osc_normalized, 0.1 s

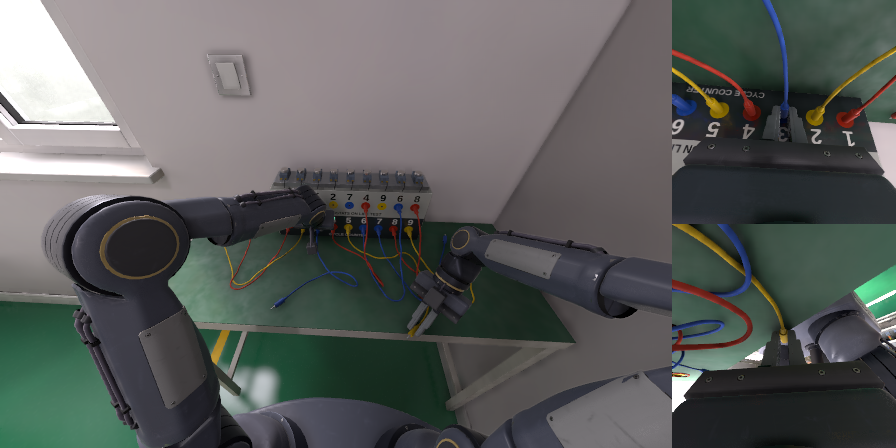R 298 -164 816, -40 41 -82, -72 -69 0, 10. L 580 96 856, 58 0 -82, -1 100 0, 11. Base. Camera 56 5 1334, 75 5 -66, 6 -100 0

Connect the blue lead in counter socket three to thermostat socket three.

[0.000, 0.000, 0.000, 0.000, 0.000, 0.000, 0.54, 0.000, 0.000, 0.000, 0.000, 0.000, 0.000, 0.61, 0.000, 0.000, 0.000]
